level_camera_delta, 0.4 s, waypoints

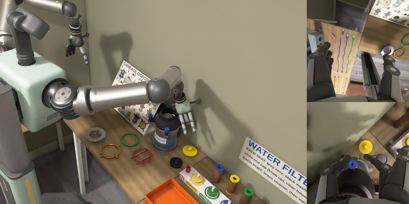R 262 1003 1182, 40 92 2, 0 2 -100, 32, tips 0 -28 146, 23 101 130, 0 22 147, -23 101 130. L -378 853 1518, 0 100 -1, 76 0 -65, 126, tips 0 76 145, 23 -74 147, 0 -74 147, -23 -74 147. Base. Camera 1201, 4 60 80, 100 -7 0

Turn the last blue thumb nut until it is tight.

R486501529500500500496t500504500i500502498m500500500r500501499 L500500500 B500500499
